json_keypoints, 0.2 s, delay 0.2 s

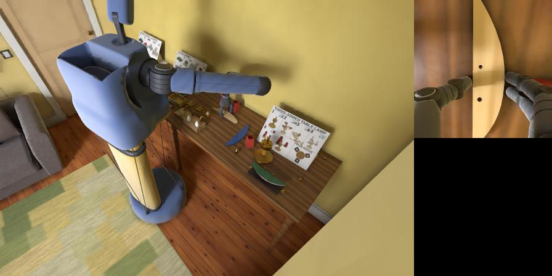R 686 -314 823, 3 0 -100, 98 -19 3, 63, tips 0 -33 177, 15 50 178, -15 56 178. Base. Camera -588 -1023 2082, 55 39 -74, 57 -82 0
{"arm": {"points": [682.9, -313.7, 943.5, 645.2, -306.0, 822.4, 726.9, -321.5, 824.6], "thumb": [0.0, -32.7, 176.6], "index": [15.2, 49.8, 178.0], "middle": [-15.2, 56.4, 178.0]}, "base": [0.0, 0.0, 0.000]}

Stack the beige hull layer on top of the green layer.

{"arm": {"points": [682.9, -313.7, 943.5, 648.1, -306.6, 822.5, 724.1, -321.0, 824.5], "thumb": [0.0, -28.8, 176.7], "index": [15.2, 48.8, 178.0], "middle": [-15.2, 55.4, 178.0]}}
